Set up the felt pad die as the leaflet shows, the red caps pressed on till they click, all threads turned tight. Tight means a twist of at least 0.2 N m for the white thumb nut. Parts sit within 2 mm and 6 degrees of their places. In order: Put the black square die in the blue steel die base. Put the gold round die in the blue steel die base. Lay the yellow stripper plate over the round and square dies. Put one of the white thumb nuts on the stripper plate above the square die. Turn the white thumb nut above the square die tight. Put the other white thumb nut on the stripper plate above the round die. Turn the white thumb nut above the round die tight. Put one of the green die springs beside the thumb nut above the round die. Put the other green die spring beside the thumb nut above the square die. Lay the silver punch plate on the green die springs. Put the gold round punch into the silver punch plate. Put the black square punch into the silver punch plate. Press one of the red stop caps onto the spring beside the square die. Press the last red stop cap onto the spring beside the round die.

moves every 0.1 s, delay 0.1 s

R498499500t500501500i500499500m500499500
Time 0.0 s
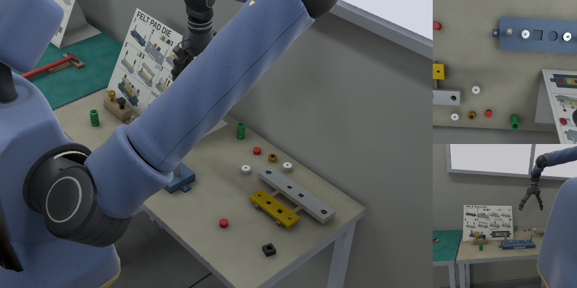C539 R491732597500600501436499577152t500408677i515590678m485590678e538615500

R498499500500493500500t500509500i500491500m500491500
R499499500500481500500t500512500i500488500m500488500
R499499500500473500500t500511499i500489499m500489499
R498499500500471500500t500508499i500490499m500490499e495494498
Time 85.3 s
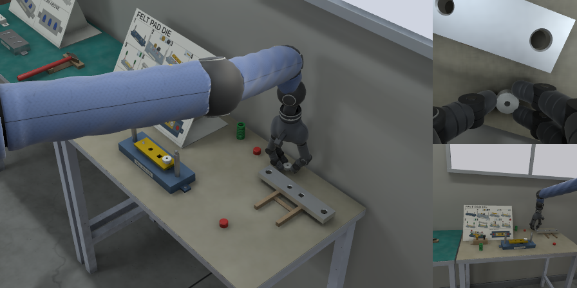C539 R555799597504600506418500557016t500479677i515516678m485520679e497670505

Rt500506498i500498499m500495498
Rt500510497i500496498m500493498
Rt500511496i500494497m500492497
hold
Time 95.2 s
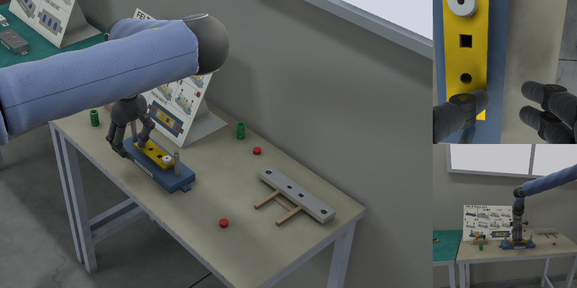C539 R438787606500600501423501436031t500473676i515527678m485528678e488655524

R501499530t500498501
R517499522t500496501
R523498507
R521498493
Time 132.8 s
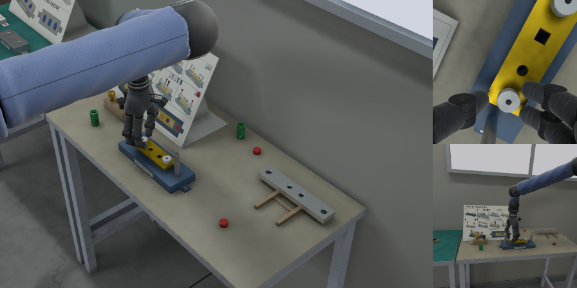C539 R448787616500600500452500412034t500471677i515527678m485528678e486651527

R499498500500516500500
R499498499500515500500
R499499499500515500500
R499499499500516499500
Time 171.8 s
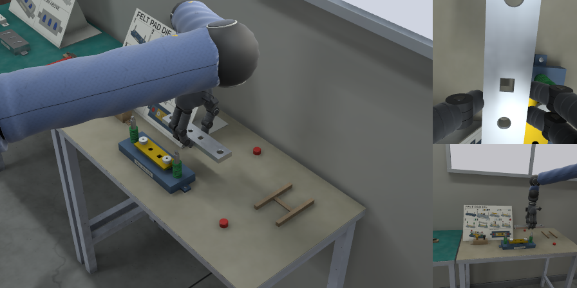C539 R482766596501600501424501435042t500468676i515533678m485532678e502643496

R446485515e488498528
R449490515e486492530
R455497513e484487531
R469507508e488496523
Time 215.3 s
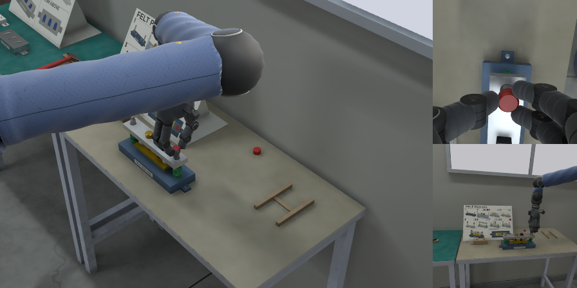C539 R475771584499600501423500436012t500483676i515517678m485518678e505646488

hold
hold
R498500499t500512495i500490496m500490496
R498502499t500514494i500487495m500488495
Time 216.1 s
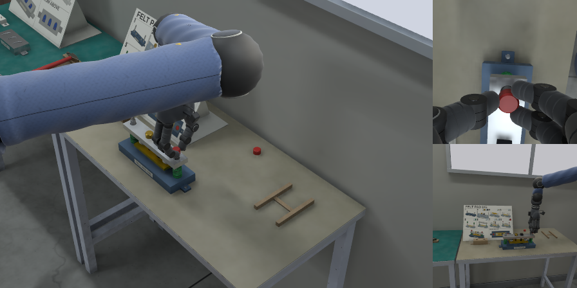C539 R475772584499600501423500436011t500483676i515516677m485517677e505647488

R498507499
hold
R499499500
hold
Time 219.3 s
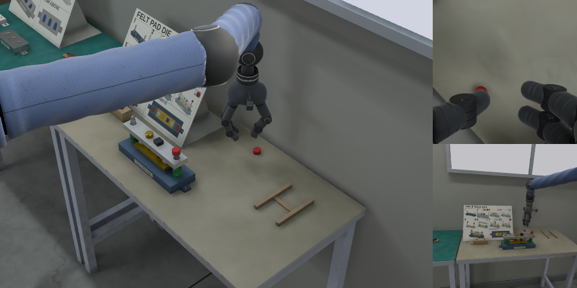C539 R527781613498600499400498507032t500472676i515527678m485526678e492659517

R522523514501513497500
R511520507501508497500
R503511501501504498500
R499503499
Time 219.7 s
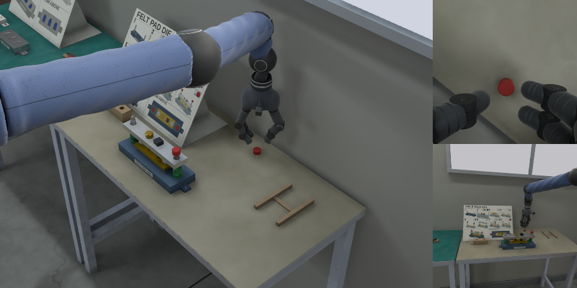C539 R534790617500600499402500521032t500472676i515527678m485526678e486667525

hold
hold
hold
hold
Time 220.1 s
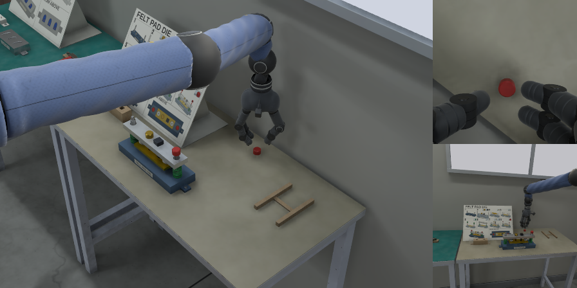C539 R534790617500600500402500521032t500472676i515527678m485526678e487667525

R498499499
hold
hold
hold
R498509498t500501500i500499500m500498500
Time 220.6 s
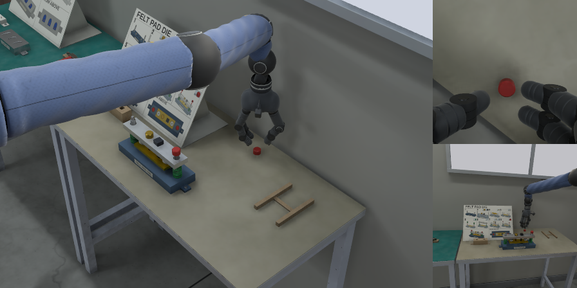C539 R534790617500600500402500521032t500472676i515527678m485526678e487667524

R498519496t500505499i500496499m500495499
R498522496t500501500i500499500m500498500
R499516497t500505499i500495499m500495499
R498507499t500500501i500499500m500501500
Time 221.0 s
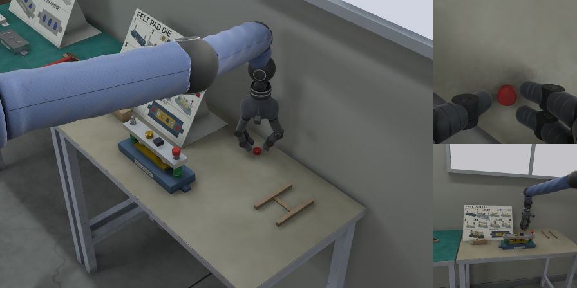C539 R534798616500600500402500521027t500475676i515525678m485523678e485672526

R498500499
hold
Rt500499500
Rt500505500i500497501m500496500
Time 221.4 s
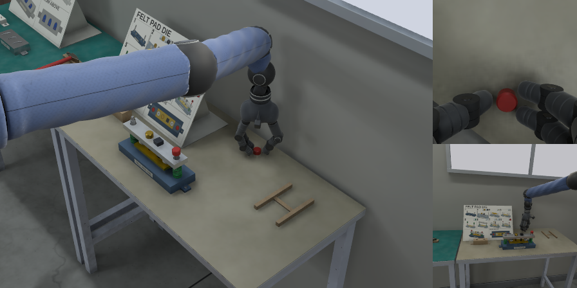C539 R534799616500600500402500521026t500475677i515523678m485524678e485673526

Rt500506500i500496501m500495500
Ri500496500m500495500
Rt500506500i500494500m500495500
Rt500506500i500494500m500495500
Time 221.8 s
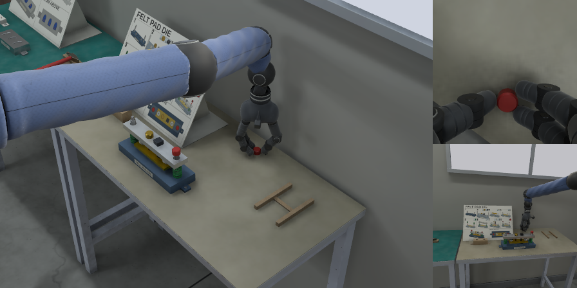C539 R534799616500600500402500521017t500480677i515520678m485520678e485673526

Rt500500499i500495500m500500499
Rt500503498i500498499m500498499
Rt500507497i500497498m500495498
Rt500509497i500496498
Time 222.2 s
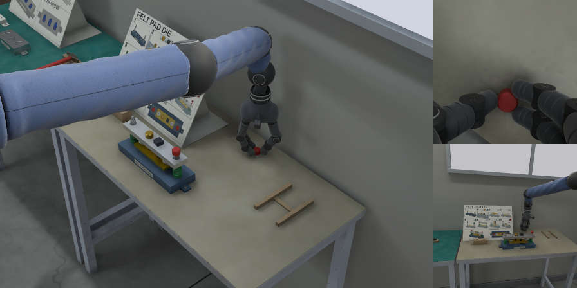C539 R534799616500600500402500521014t500481677i515517679m485519678e485673526

Rm500494498
Rt500506498
Ri500495498
hold
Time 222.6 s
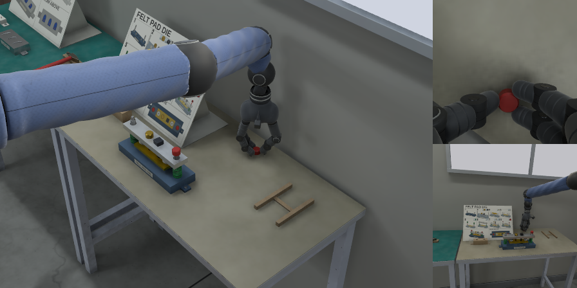C539 R534799616500600500402500521013t500483676i515517678m485519678e485673526

hold
hold
R499498498
hold
hold
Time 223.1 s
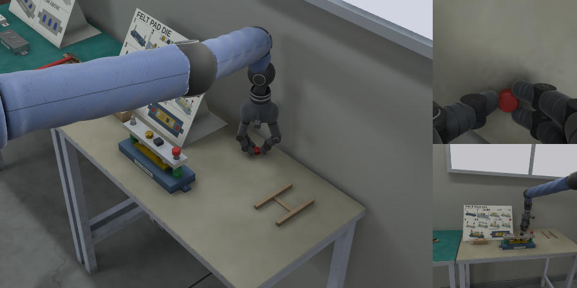C539 R534799616500600500402500521013t500482677i515517678m485519678e485673526

hold
R492484498500498500500
R484471499500494500500
R471464499500490500500
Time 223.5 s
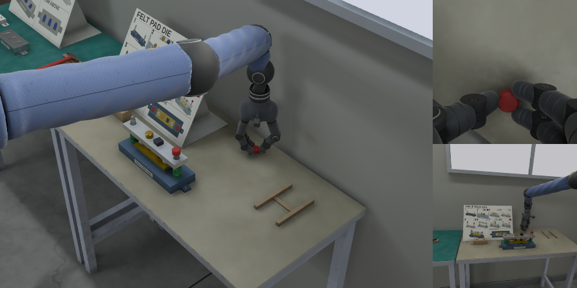C539 R531794616501600500402501518013t500482677i515517678m485519678e488668522

R456468500500487500500t500508497i500494498m500493498
R448472501500486500500t500509497
R445477501499485501500e503484497
R444480502499485501500m500493498
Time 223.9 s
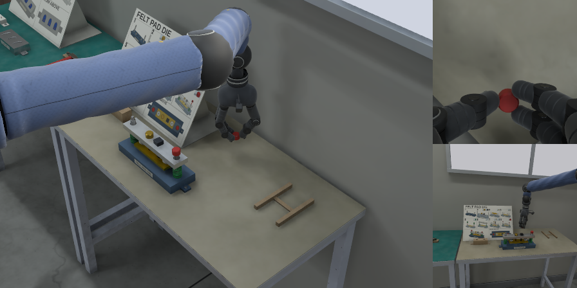C539 R512783617501600501400501498012t500483676i515517678m485519678e493659515

R444481502499485501500i500493498
R444481502499486501500
R445480503500486501500
R444480504500485501500e493475513
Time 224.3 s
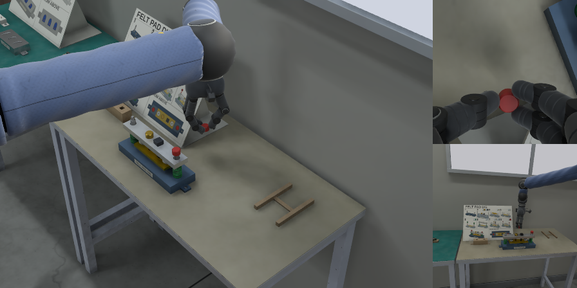C539 R489775618501600501403502477012t500483677i515517678m485519678e494654515

R445481504499485501500e490474517
R445479506499486501500e488482519
R444480506499486501500e490491516
R445479507500485501500e487486519
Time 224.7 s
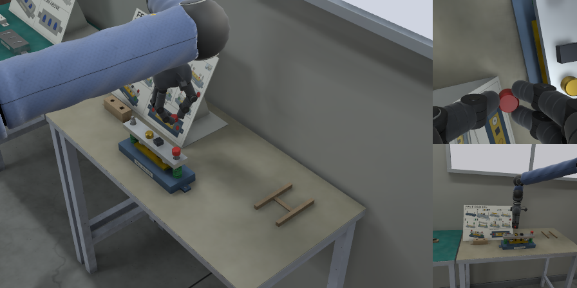C539 R466767621501600501410501457012t500483677i515517678m485519678e490644521

R445484506499485501500t500507497i500494497e483480523
R448487506499487501500t500508497i500493497m500492497e480480526
R454495506499489500500e484491521
R468507503500491500500t500507497i500495498m500493498e489504515
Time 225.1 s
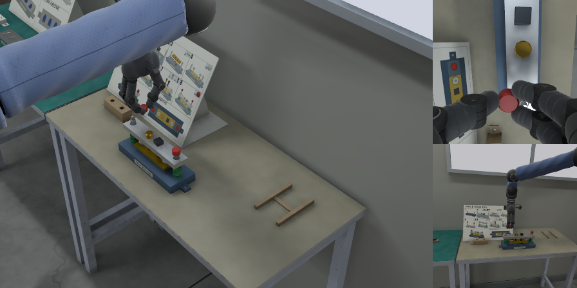C539 R445763623501600500420501441012t500483677i515517678m485518678e483637530

R483514501500494501500t500506498m500495499
R494511500500497501500
Rm500494498
hold
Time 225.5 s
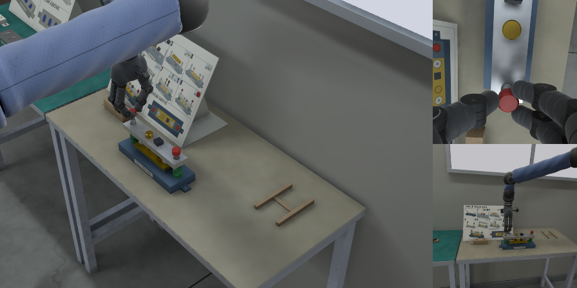C539 R441767624500600500423500436012t500482677i515517678m485519678e481639532

hold
R498499500
R498502500
R498504500
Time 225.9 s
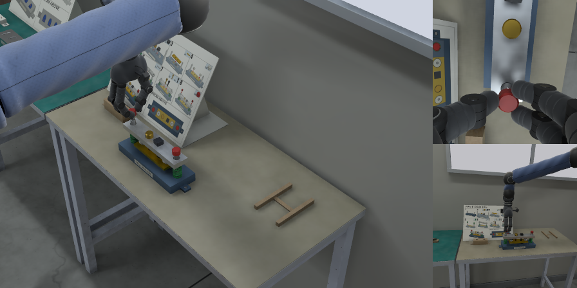C539 R441768624500600500423500436012t500482677i515517678m485518678e481639532

R498504500
R498504500
R499504499
R499504499
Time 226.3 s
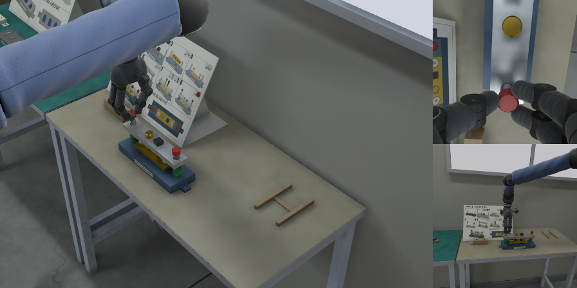C539 R441770624500600500423500436012t500482677i515517678m485518678e481641533

R499503499
R498502500
hold
hold
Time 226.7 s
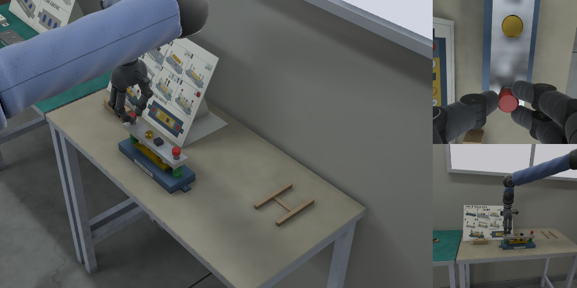C539 R441771624500600500423500436012t500482677i515517678m485518678e481642533

Rt500509497i500494498m500493498
R499501499t500514495i500491497m500489496
R499503499t500517493i500488496m500487495
R499505499
R498506499
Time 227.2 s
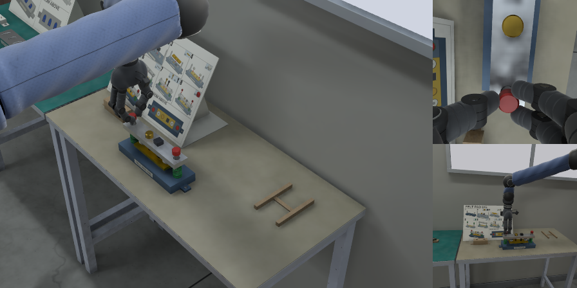C539 R441772624500600501423500436011t500484676i515516677m485518678e481642533

R498507499
R498508499
hold
R499499500
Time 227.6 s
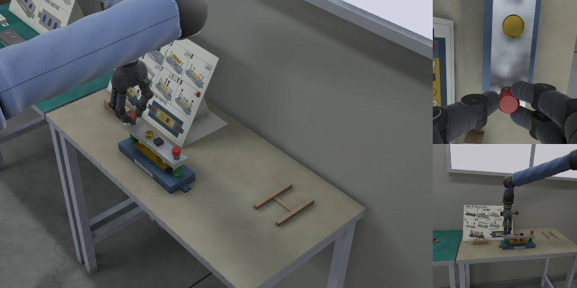C539 R441772624500600501423500436010t500484676i515516677m485517677e481643533

hold
R498500499
hold
hold
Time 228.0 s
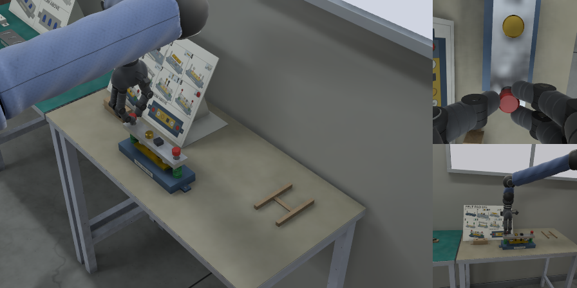C539 R441772624500600500423500436011t500484676i515516678m485518678e481643533

hold
R498498499
R498496499
R498495499
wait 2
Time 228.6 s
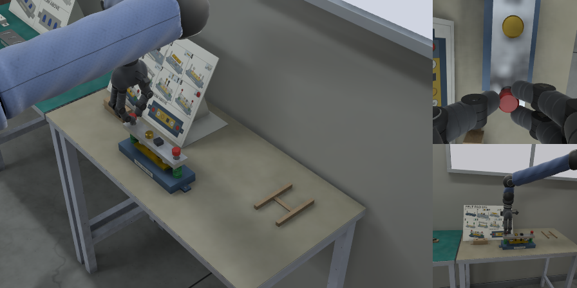C539 R441772624500600500423500436011t500483677i515516678m485518678e481642533

R498497500t500508497i500494498m500494498
Rt500501500i500499500m500499500
R498498499t500499500i500501500m500501500
Rt500498500i500503500m500503500
Rt500497499i500504499m500504499
R499495500t500492499i500508500m500509500
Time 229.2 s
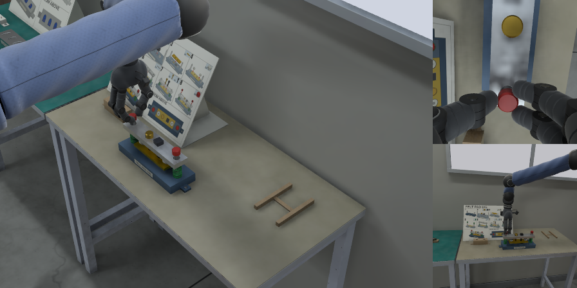C539 R441772624500600500423500436016t500480677i515518678m485520678e481642533

R498483499t500483499i500516500m500516500
R496469498t500485500m500513500
R489458492i500510500
R482455485e501472493
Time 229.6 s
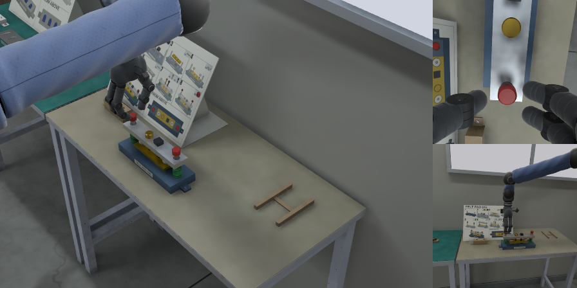C539 R440763624500600501423501436046t500465676i515533678m485534678e482637531

R480456484e497462495
R483460485e495463496
R487471490
R490484492499500500500
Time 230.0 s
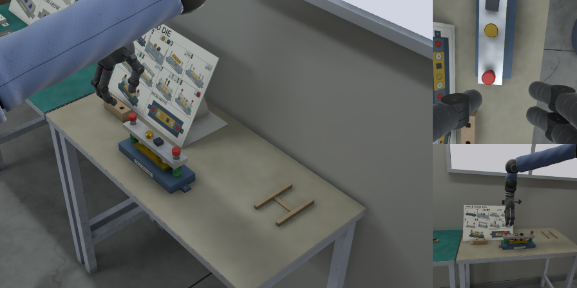C539 R433746617501600501423501436050t500463677i515535678m485536678e482622527

R494493496
hold
hold
hold
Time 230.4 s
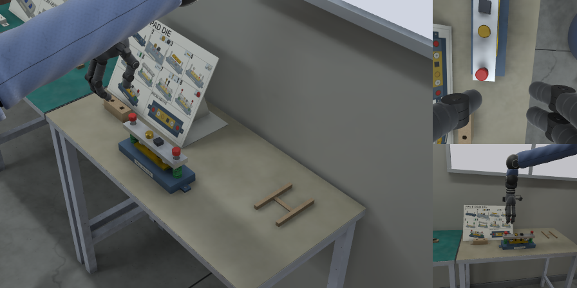C539 R431744616500600501423501436050t500463677i515535678m485536678e481622527

hold
hold
hold
hold
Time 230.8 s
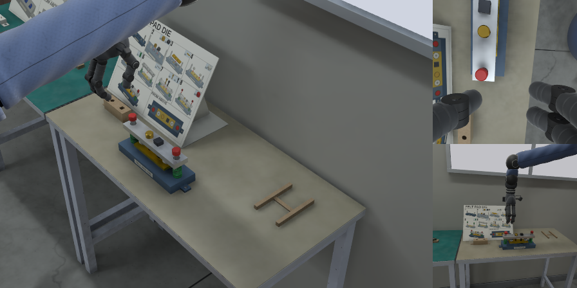C539 R431744616500600500423501436050t500463677i515535678m485536678e481621527

hold
hold
hold
hold
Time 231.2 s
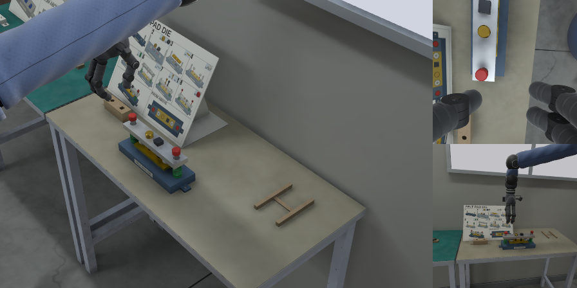C539 R431744616500600500423501436050t500463677i515535678m485536678e481622527

done
